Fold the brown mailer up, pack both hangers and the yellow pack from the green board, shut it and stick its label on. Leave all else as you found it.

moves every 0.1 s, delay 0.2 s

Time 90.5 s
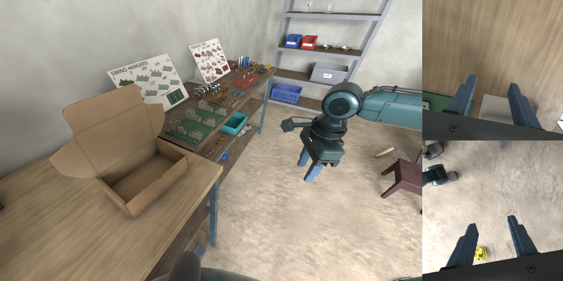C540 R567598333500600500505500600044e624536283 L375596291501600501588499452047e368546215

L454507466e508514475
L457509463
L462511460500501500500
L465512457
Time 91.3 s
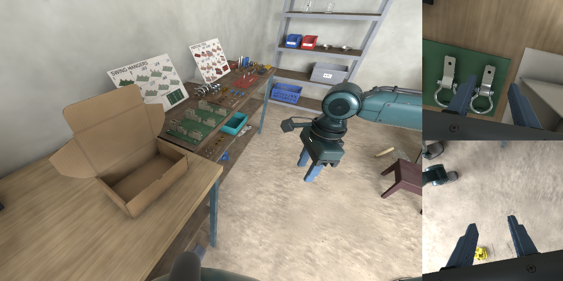C540 R567598333500600500505500600044e623536283 L337603259501600500587499451047e375556195

L486510471
L495503490
hold
hold
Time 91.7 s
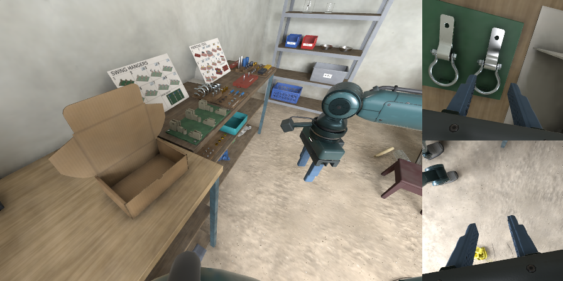C540 R567598333500600500505500600044e624536283 L328609241500600500587500450047e380559188

hold
hold
L501500501
L501500502
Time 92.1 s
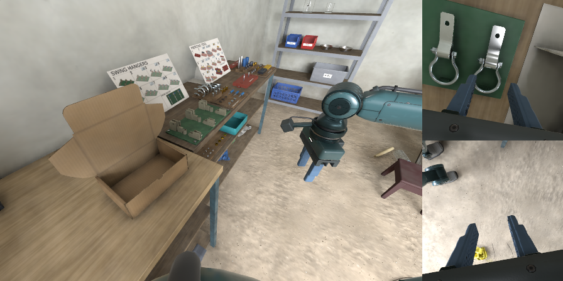C540 R567598333500600500505500600044e623536283 L328609241500600500587500450047e380559187

hold
hold
hold
Le499496500
Le498486498
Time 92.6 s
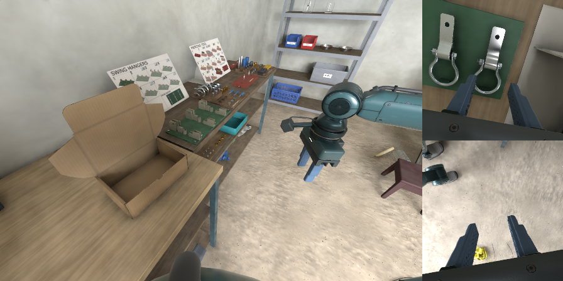C540 R567598333500600500505500600044e623536283 L328609242500600500587500450047e380559188

Le497479498
Le497478499
Le498479499
Le498480500
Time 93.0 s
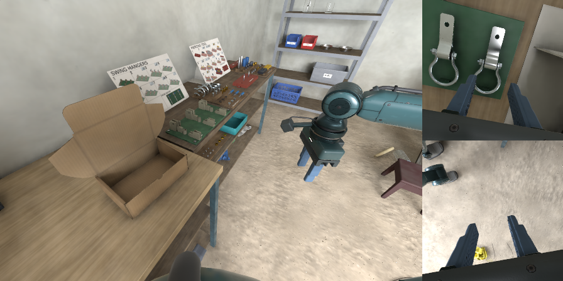C540 R567598333500600500505500600044e623536283 L328609242500600500587500450047e379554187

Re500500500 Le498479501
Re500501500 L501500500e498478502
L501501500e498479504
Le498479505
